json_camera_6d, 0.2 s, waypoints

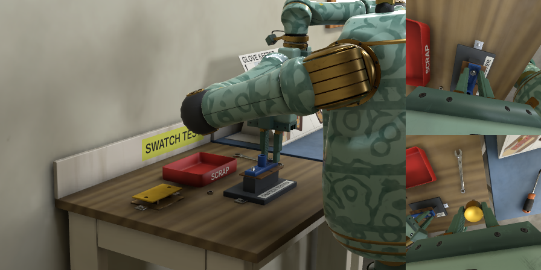R 242 -117 1824, -2 97 24, 55 -19 81, 37. L 165 52 1647, -2 97 24, 85 14 -50, 21. Base. Camera 1387, 1 -97 -24
{"right": {"position": [0.242, -0.117, 1.824], "rotation": [-0.832, -0.151, 0.534, 0.555, -0.188, 0.811], "gripper": 0.037}, "left": {"position": [0.165, 0.052, 1.647], "rotation": [0.520, -0.196, 0.831, 0.854, 0.142, -0.501], "gripper": 0.021}, "base": [0.000, 0.000, 0.000]}

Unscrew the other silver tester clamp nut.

{"right": {"position": [0.242, -0.118, 1.823], "rotation": [-0.832, -0.151, 0.534, 0.555, -0.188, 0.810], "gripper": 0.032}, "left": {"position": [0.165, 0.052, 1.647], "rotation": [0.428, -0.209, 0.879, 0.904, 0.120, -0.411], "gripper": 0.000}, "base": [0.000, 0.000, 0.000]}
